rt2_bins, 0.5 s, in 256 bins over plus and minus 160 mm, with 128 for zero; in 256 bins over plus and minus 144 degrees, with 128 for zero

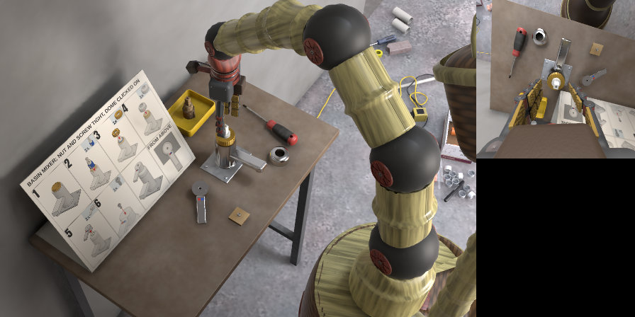R 487 -355 181, 0 -1 -100, 3 100 -1, 61. Base. Camera 171 661 1493, 16 -56 -81, -96 -27 0

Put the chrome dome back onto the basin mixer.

0 69 108 132 128 128 159 114 128 128 128
